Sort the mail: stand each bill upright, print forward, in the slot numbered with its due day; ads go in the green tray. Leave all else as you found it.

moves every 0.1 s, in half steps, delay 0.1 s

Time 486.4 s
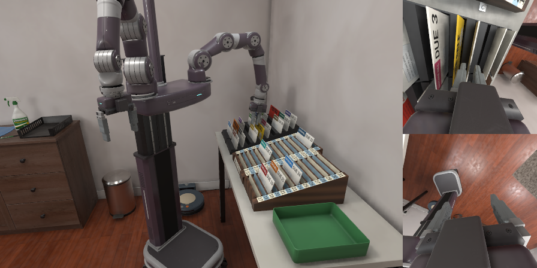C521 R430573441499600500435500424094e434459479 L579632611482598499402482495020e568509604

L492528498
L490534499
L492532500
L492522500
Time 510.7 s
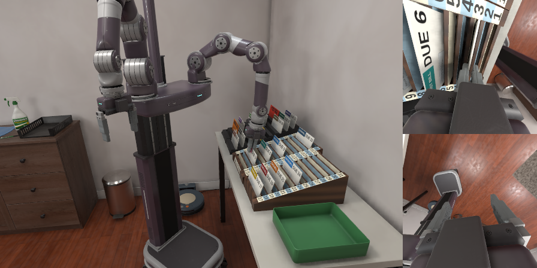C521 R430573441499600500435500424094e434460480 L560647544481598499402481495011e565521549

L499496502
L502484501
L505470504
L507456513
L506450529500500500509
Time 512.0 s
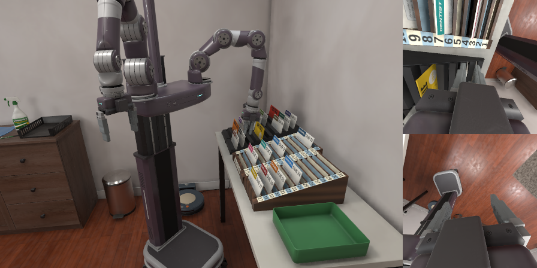C521 R430573441500600500435500424094e434460480 L562634581482598498402482495020e569508582

L494500611
L496498614
L497498616
L497500616
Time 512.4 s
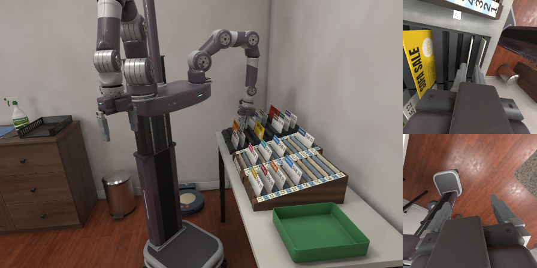C521 R430573441500600500435500424094e434460480 L560634605482598498402482495020e565508604

L497500616
L497500616
L494502618
L494504613
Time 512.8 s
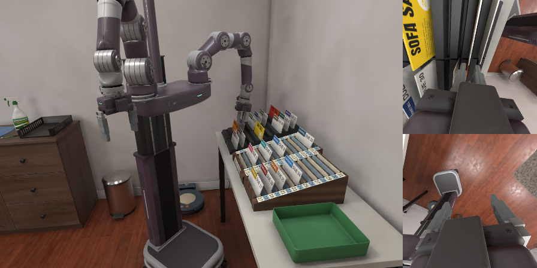C521 R430573441500600500435500424094e434460480 L559634629482598498402482495020e557510622

L493508601
L493512584
L495516557
L497514530
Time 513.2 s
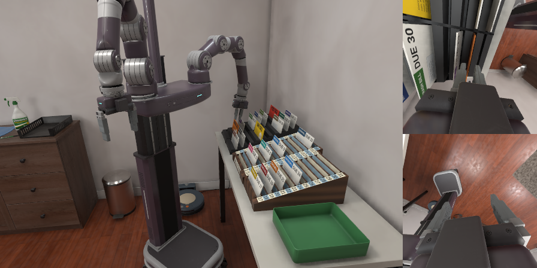C521 R430573441500600500435500424094e434460480 L558636651482598498402482495020e550515633

L496508511
hold
hold
hold
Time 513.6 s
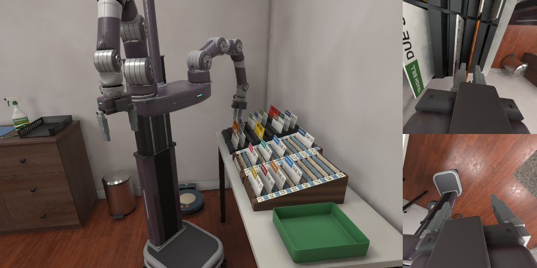C521 R430573441499600500435499424094e434460480 L557638655482598498402481495020e549518635

hold
hold
L501500498
L501500496
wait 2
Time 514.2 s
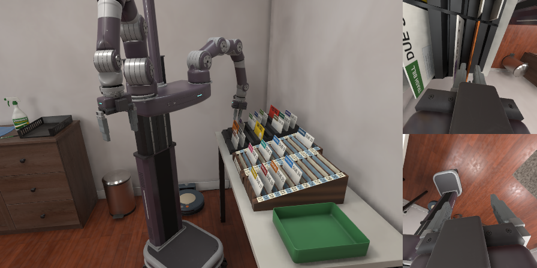C521 R430573441499600500435499424094e434460480 L558638655482598499402481495020e550518635

hold
L496514499
L494528498
L492534498
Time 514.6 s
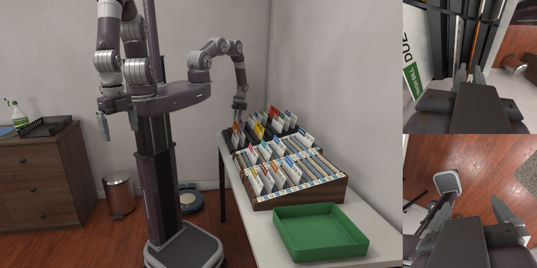C521 R430573441500600500435500424094e434459480 L557640654481598498402481495020e550519635

L492532500
L492522498
L494510498
hold
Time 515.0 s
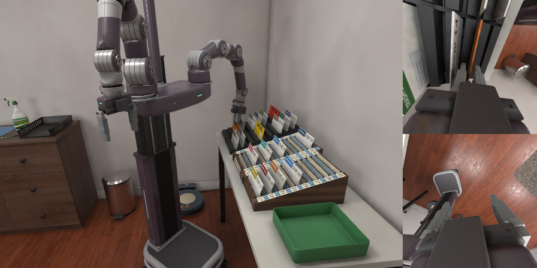C521 R430573441499600500435499424094e434460480 L556646654481598498402481495020e549525636

hold
L501498498500500500480
hold
hold
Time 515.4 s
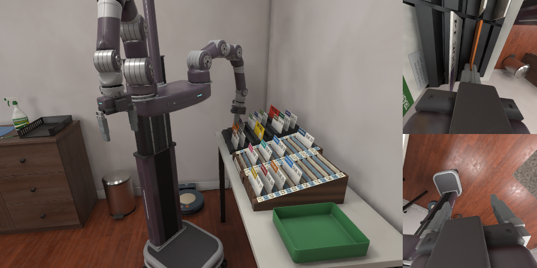C521 R430573441500600500435500424094e434460480 L556646654481598498402481495002e549525636

hold
L500496500
L502484501
L504468499
L511440499
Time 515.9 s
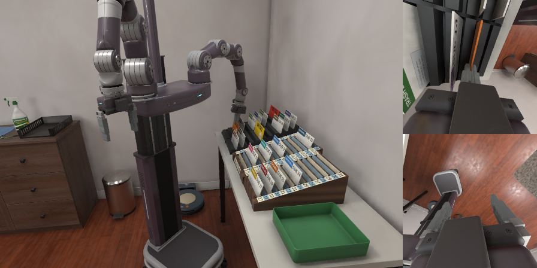C521 R430573441499600500435499424094e434460480 L556644655481598498402481495002e549524636

L515414498
L519396500
L518392497500500500500
L511402487
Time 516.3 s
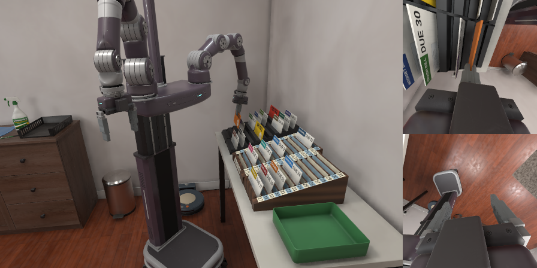C521 R430573441499600500435499424094e434460480 L560626655482598499402482495002e549510633

L501424471
L484462445
L468496421
L457522409
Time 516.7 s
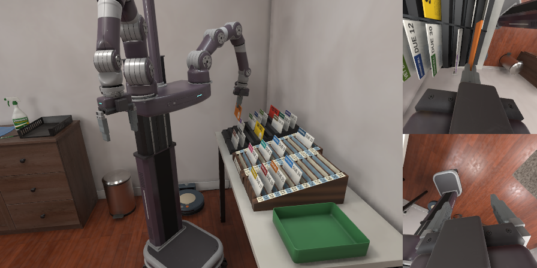C521 R430573441499600500435499424094e434459480 L558614647482598499402482495002e547495627

L454532406
L458532413
L465526426
L473518445
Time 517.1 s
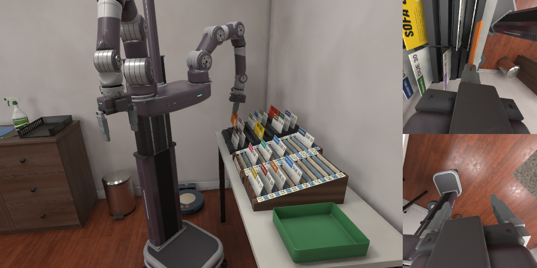C521 R430573441499600500435499424094e434459480 L550621628482598500402482495002e549495621

L483510467
L490504484
hold
hold
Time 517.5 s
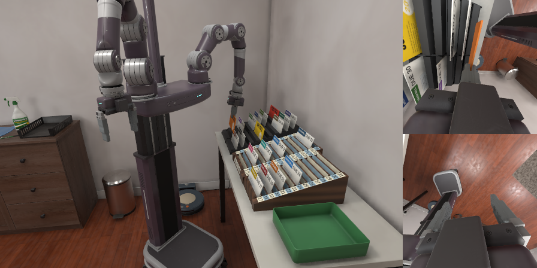C521 R430573441499600500435500424094e434459480 L547623622482598499402482495002e550497617

hold
L500500500
hold
B503495500
B509485500
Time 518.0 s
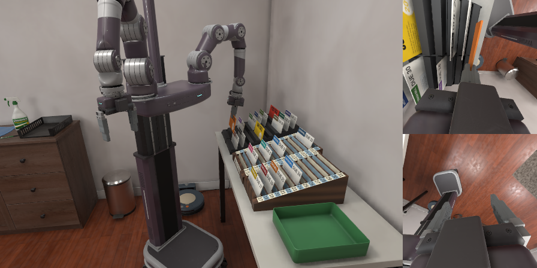C521 R430573441499600500435499424094e434460480 L547623622482598499402482495002e550497617

B516474500
B522465500
B527457500
L500496492500500500500 B531450500
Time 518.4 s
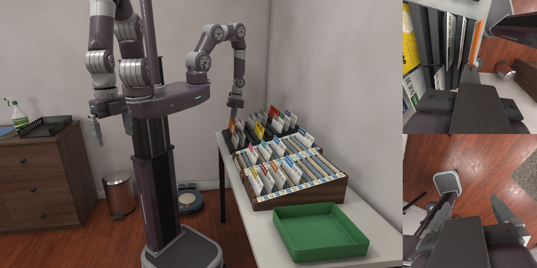C521 R428573428500600499435499424094e432460468 L544623609482598499402482495002e548497606

B533446500
B534445500
B535444500
B534446500
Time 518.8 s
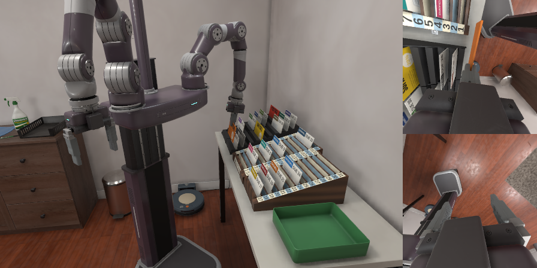C521 R424573400500600500435500424094e428460443 L540623582482598499402481495002e545497581

B531451500
B527457500
B522465500
B516473500
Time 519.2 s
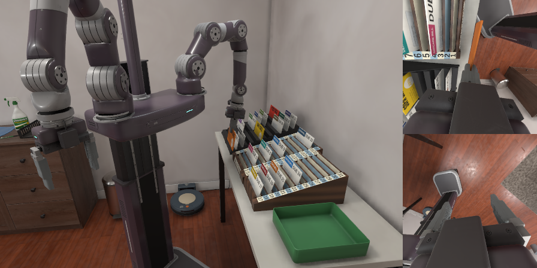C521 R420574376500600500435500424094e425460418 L537623557482598499402482495002e541497556

B510484500
hold
hold
hold
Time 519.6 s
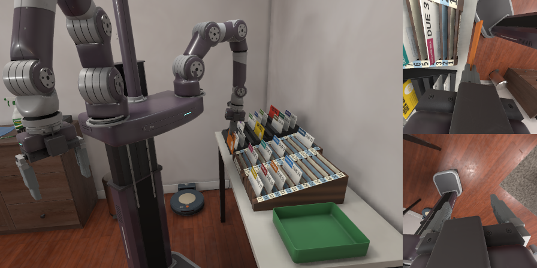C521 R419573369500600500435500424094e423459410 L536623551482598499402482495002e539497547

hold
hold
hold
hold
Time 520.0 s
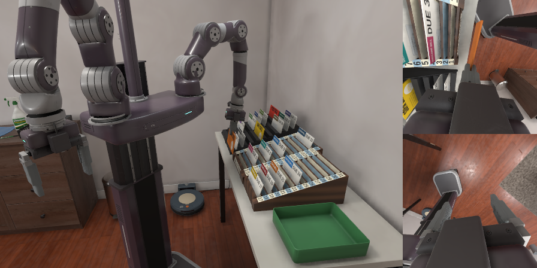C521 R419573371499600500435499424094e423460410 L536623552482598499402481495002e540497547

hold
hold
L506498489
L512496470
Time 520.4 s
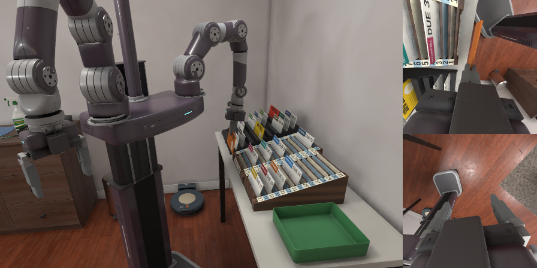C521 R419573370500600500435500424094e423460410 L536623551482598499402482495002e539497547

L522494442
L532492418
L539490403
L543490396
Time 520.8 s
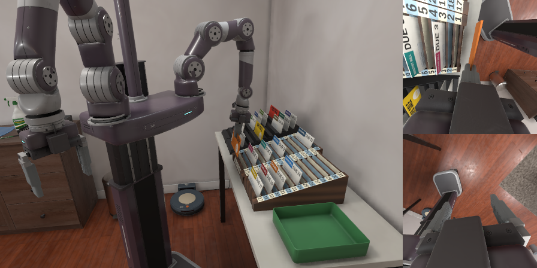C521 R419573370499600500435499424094e423459410 L542622538482598499402482495002e545496538

L541492396
L541492396
L541490396
L543490396
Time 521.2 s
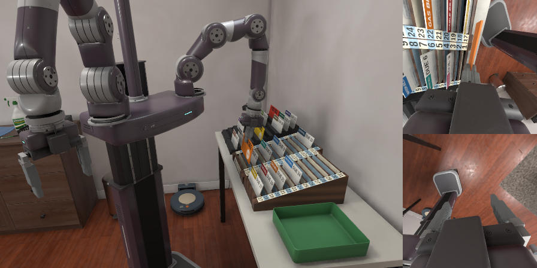C521 R419573370499600500435499424094e423459410 L552620515482598499402482495002e553494518

L546490395498500493500
L549490396499500483500
L552488395500500475500
L554488395499498470500
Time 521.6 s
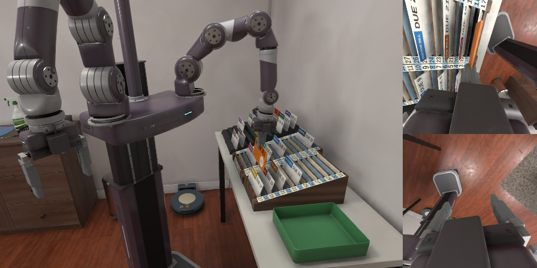C521 R419573370499600500435499424094e423459410 L562618493489599500401489495002e554493498

L554488395499498470500
L554488393499500470500
L553488391498500468500
L551490392498500466500
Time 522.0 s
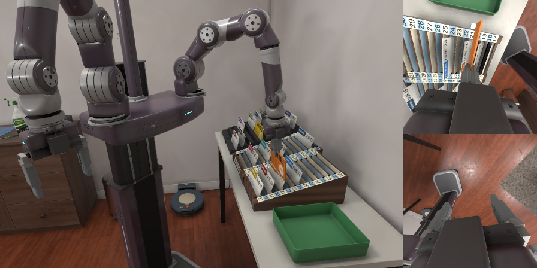C521 R419573370499600500435499424094e423459410 L573616470511599501401511495002e548493482

L549488396501500465500
L553488397501500465500
L556490396501500465500
L556496396501500465500
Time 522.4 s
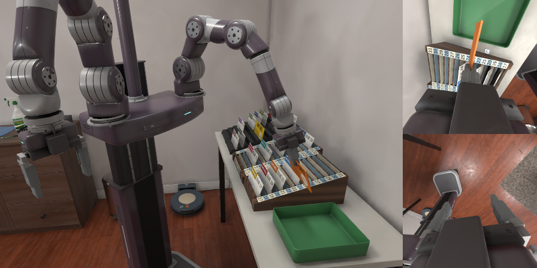C521 R419573370499600500435500424094e423459410 L584614448535593502407536495002e534501472

L552512401501500465500
L549532411501500465500
L540556425500500466500
L532574445500500466500
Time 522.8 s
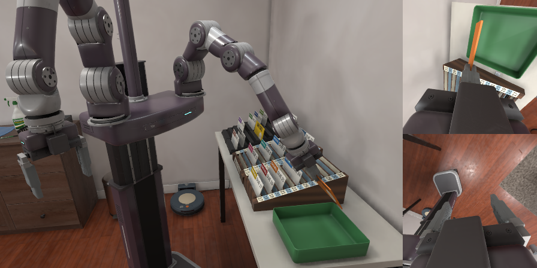C521 R419573370499600500435500424094e423459410 L595618427557582504418557495002e529518462

Re501500498 L521580467501500469500e486626477
Re501500496 L514574483501500471500e488610484
Re501500496 L506554494500502481500e492576491
Re501500496 L502536501e497544497
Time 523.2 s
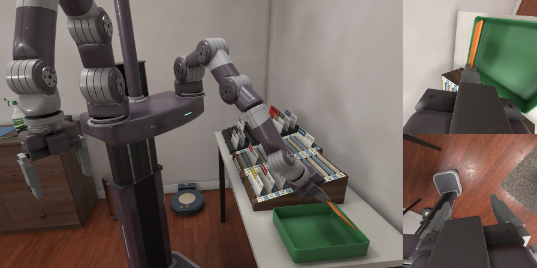C521 R419573370500600500435500424094e423459410 L599634420573568505432573495002e527543456

L501516504499500497500e501518498
hold
hold
hold
hold
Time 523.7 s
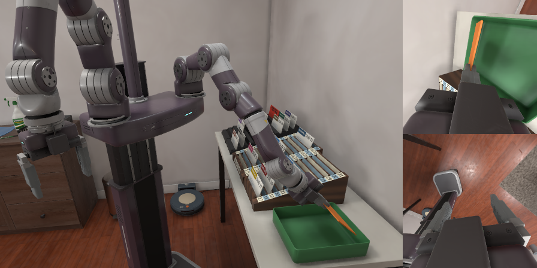C521 R419573370500600500435500424094e423459409 L599638420574567504433574495002e527549456

hold
L499498504
L500498506
L501498504
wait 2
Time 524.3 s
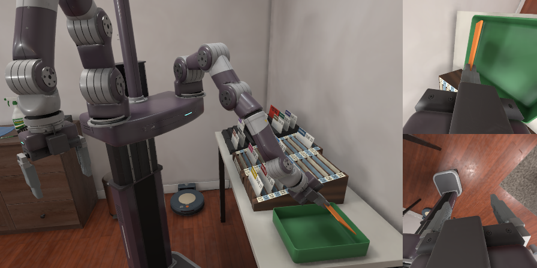C521 R419573370500600500435500424094e423459409 L599637420574567504433574495002e527549456

L499512502
L499530502500502500500
Re501500498 L502550501e506548495
L504560499
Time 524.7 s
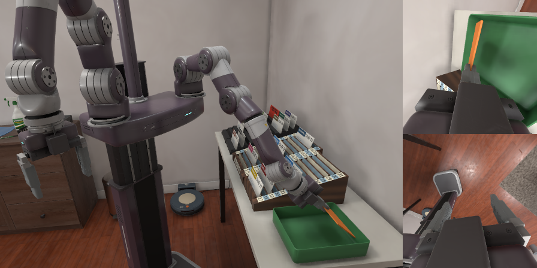C521 R419573370500600500435500424094e423459409 L599642420574567504433574495002e527552456

L503558499
L502548501
Re501500496 L499532502e503532497
Re502500494 L499518502498500499540e504514495
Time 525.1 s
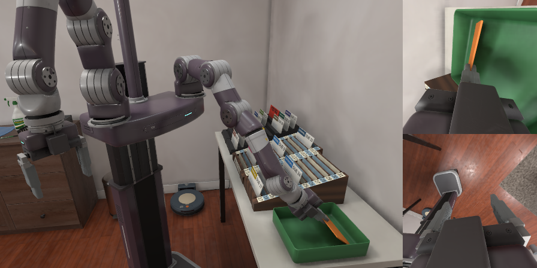C521 R419573370500600500435500424094e423459409 L600654420574567504433574495002e527565456

L500506500500500500540
L499500502500500500540
L499498504500500500524
hold
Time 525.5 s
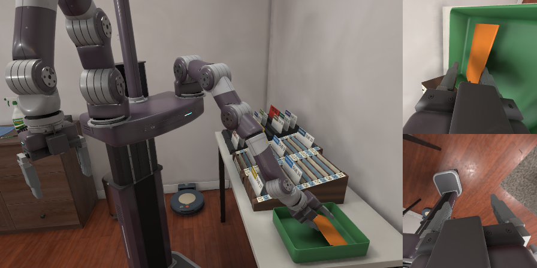C521 R419573370500600500435500424094e423459409 L600655420574567504433574495065e528567455

L499498502
L497498501
L491498501
L483496501
L475490500
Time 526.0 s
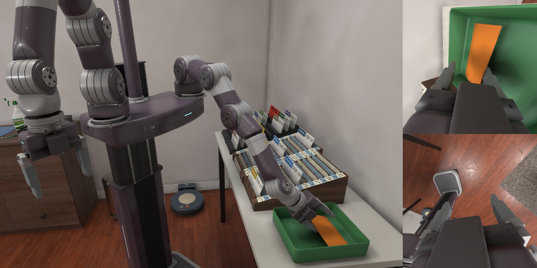C521 R419573370500600500435500424094e423459409 L599655419574567504433574495066e528566455

L470482501500500500460
L476474503500500500460
L482464503499500502460
L479442502498500512486
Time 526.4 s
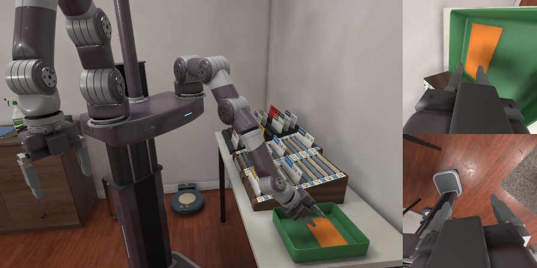C521 R419573370500600500435500424094e423459409 L594651419574567504433574495024e525561454

L467420504499500525500
L458404512499500531500
L454400525499500535500
L452408546499498537500
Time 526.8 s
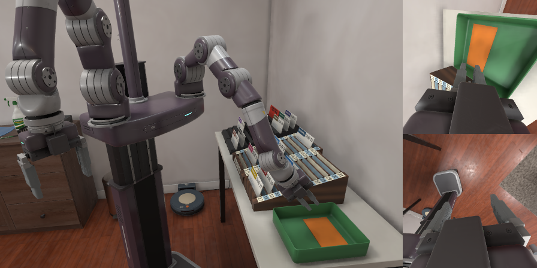C521 R419573370499600500435500424094e423459409 L587634420562578502422562495020e526538453

L454420565499498537500
L458444587499500537500
L464464602498500539500
L469486612498500539500
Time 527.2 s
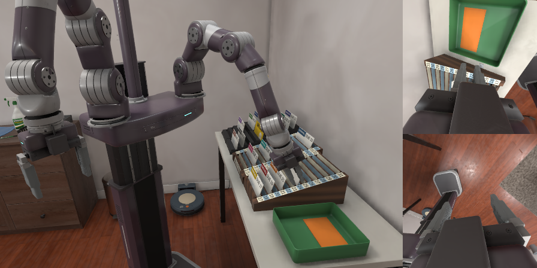C521 R419573370500600500435500424094e423459409 L577620435539592501408539495020e529510460

L474502616499500537500
L479508607499500535500
L483508595501498532500
L483510593502498526500
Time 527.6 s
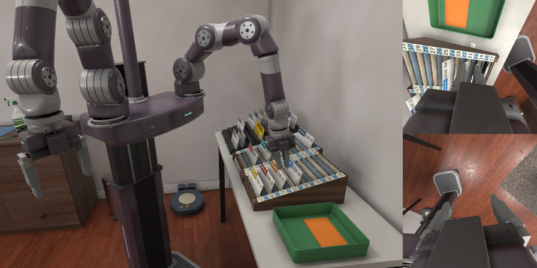C521 R419573370500600500435500424094e423459409 L572620457513599500401513495020e543498469

L482512597500500525500
L482508597500502527500
L479508600497502529500
L476510610499500529500
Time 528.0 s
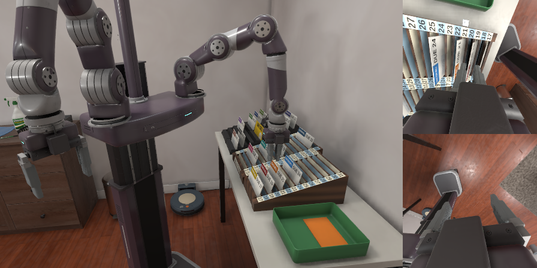C521 R419573370500600500435500424094e423459409 L569623477493600499400493495020e555498481

L479512615500500519500
L484512617
L482510616
L485510615
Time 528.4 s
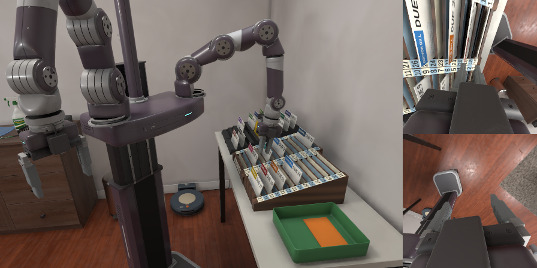C521 R419573370500600500435500424094e423459409 L565626501482598498402482495020e561501501

L483510614502500501500
L485512615
L486512617
L487510615503502499500
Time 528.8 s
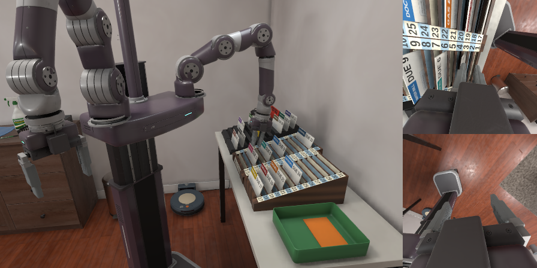C521 R419573370500600500435500424094e423459409 L562628525481598498402481495020e560503522

L487510615
L487512615
L489512616
L488510618
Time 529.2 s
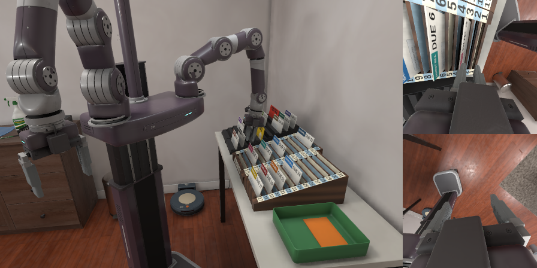C521 R419573370500600500435500424094e423459409 L559631550481598498402481495020e555506541

L488510618
L486510617
L486512617
L487512620
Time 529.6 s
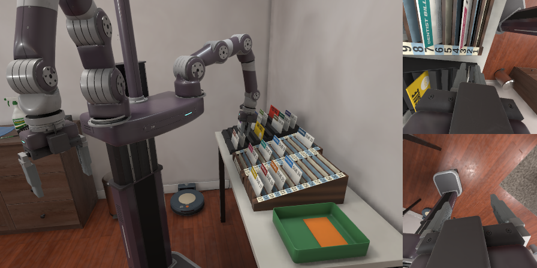C521 R419573371500600500435500424094e423459409 L556633574481598497402481495020e547512557

L488514618
L487514615
L486516605
L488520591
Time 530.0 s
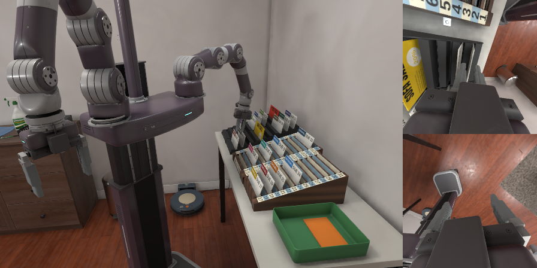C521 R419573371500600500435500424094e423459409 L553637598481598497402481495020e539522568

L490520564
L492518537
L497510516
hold
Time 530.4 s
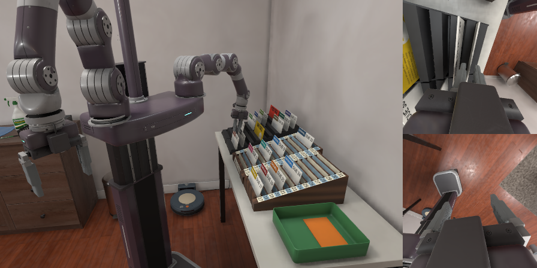C521 R419573371500600500435499424094e423459409 L551641610481598498402481495020e534533573

hold
hold
hold
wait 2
L499498496
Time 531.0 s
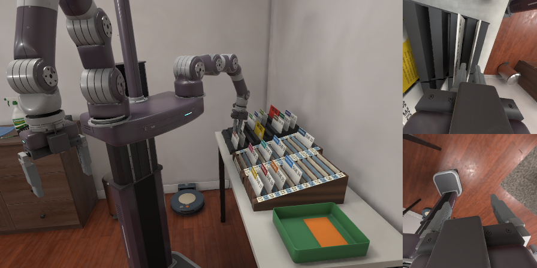C521 R419573371500600500435499424094e423459409 L551641610482598499402481495020e534534573

hold
hold
hold
L495514496
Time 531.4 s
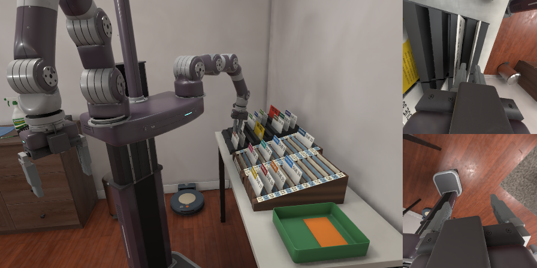C521 R419573371500600500435499424094e423459409 L551641610482598499402481495020e534534573

L491528495
L490532497
L492528498
L494520498
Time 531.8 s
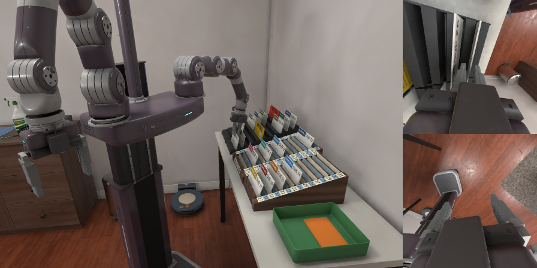C521 R419573371500600500435499424094e423459409 L549647610481598498402481495020e533538573

L496510499
L498502499
hold
L499498497500500500480
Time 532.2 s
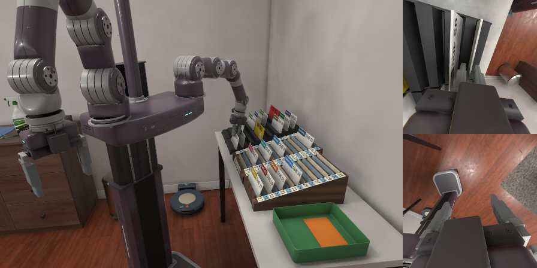C521 R419573371500600500435499424094e423459409 L549649610481598499402481495020e533541573

hold
hold
hold
L501496498
L503484499
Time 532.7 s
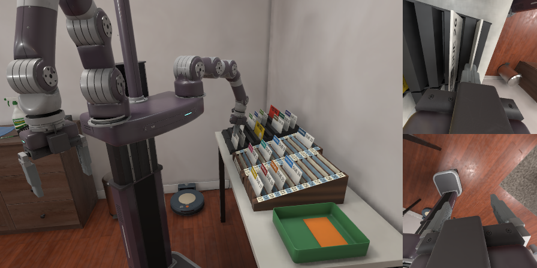C521 R419573371500600500435499424094e423459409 L549649610481598499402481495002e533541573

L505470497
L509448497
L513432493
L512436470
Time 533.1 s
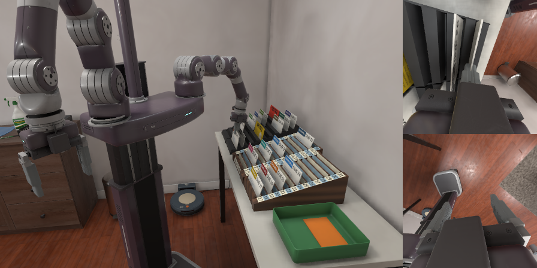C521 R419573371499600500435499424094e423459409 L550644610481598499402481495002e534535573

L508450442
L504468413
L502480394
L499490384
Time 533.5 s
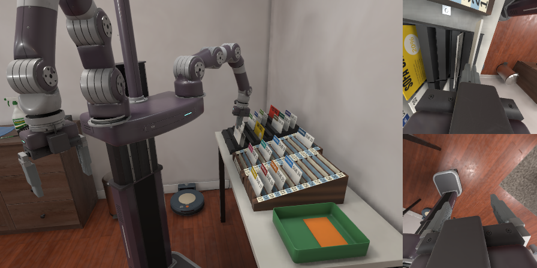C521 R419573371499600500435499424094e423459409 L552633599482598499402482495002e537520569

L499496384
L499498384
L499500384
L497502384
